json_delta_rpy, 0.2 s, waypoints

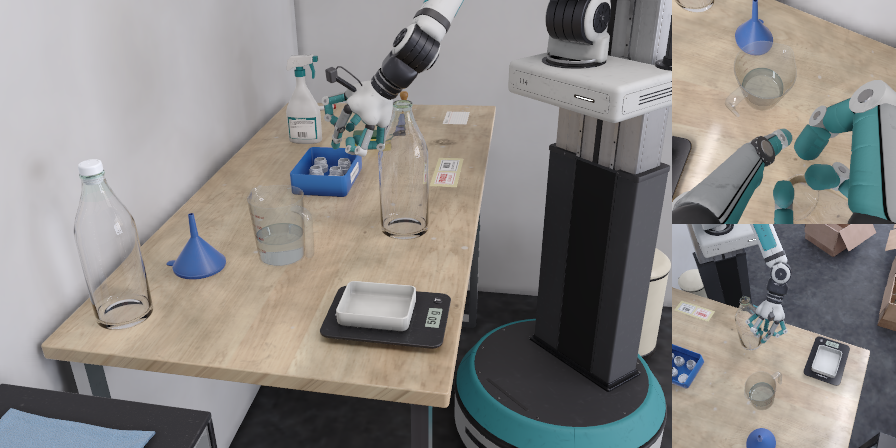R 698 -28 254, 44 -48 -76, -90 -24 -37, 20, tips 0 0 147, 25 -8 109, 16 21 108, -16 22 109, -26 -8 108. Camera 1359 1139 744, -43 -78 -45, -86 51 -6

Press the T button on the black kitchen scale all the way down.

{"arm": {"position": {"x": -7.9, "y": 48.9, "z": -22.2}, "rotation": {"roll": 8.5, "pitch": 2.2, "yaw": 1.7}, "thumb": {"thumb_x": 0.0, "thumb_y": 0.1, "thumb_z": 0.0}, "index": {"index_x": 0.2, "index_y": 0.2, "index_z": 0.1}, "middle": {"middle_x": 0.0, "middle_y": 0.1, "middle_z": -0.1}, "ring": {"ring_x": -0.2, "ring_y": 0.2, "ring_z": 0.1}, "little": {"little_x": -0.5, "little_y": -0.3, "little_z": 0.2}}}
